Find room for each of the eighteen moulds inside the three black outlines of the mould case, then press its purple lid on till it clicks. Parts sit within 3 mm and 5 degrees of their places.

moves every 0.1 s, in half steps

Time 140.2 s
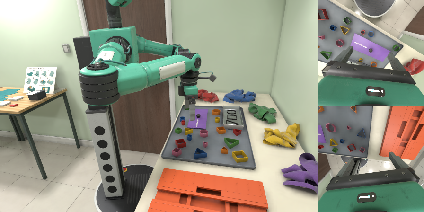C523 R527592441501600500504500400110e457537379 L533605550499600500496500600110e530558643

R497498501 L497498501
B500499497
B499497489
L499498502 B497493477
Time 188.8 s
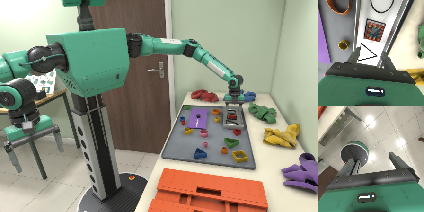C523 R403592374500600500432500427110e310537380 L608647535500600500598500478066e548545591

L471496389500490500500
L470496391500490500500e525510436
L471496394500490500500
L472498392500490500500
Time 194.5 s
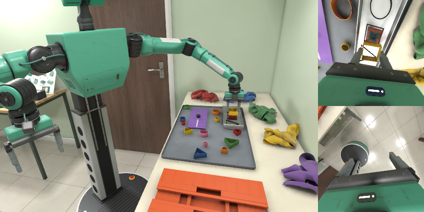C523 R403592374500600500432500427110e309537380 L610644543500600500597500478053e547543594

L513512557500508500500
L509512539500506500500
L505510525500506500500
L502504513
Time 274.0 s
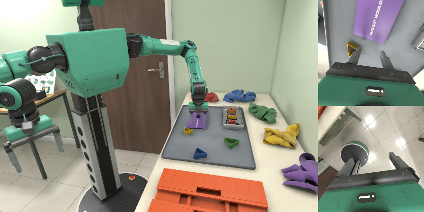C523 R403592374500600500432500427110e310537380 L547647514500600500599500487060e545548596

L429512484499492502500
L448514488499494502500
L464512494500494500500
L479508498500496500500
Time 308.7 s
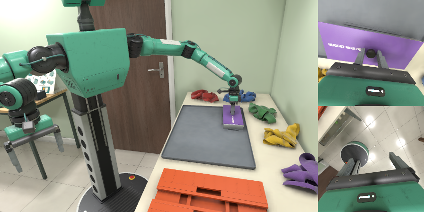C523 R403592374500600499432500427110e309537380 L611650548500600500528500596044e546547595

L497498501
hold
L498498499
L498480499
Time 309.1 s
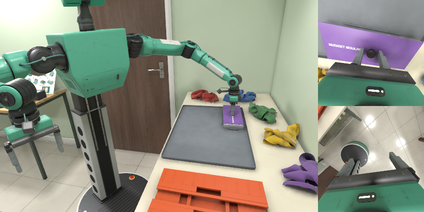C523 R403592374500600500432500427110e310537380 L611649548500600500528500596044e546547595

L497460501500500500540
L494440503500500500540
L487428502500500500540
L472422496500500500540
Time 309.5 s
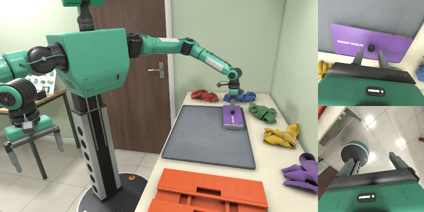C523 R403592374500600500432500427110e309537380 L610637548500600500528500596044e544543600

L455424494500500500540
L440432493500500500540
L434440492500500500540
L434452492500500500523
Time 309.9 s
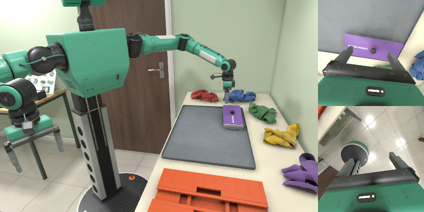C523 R403592374500600500432500427110e310537380 L598623546501600500528500596110e538537609

L441460491
L454468493
L463476496
L479488498
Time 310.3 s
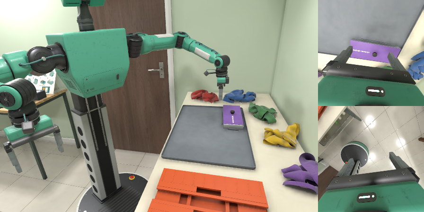C523 R403592374500600500432500427110e310537380 L589617545501600500528500596110e534533614

L491496500
hold
hold
hold
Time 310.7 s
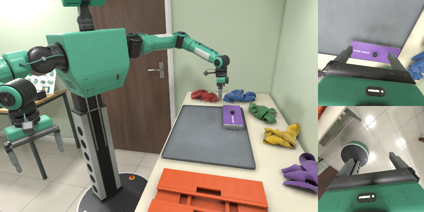C523 R403592374500600500432500427110e310537380 L589617545500600500528500596110e534533615

hold
hold
hold
hold
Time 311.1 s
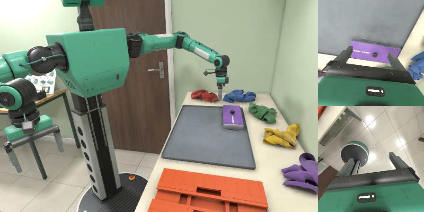C523 R403592374500600500432500427110e310537380 L589617545500600500528500596110e534533615

done
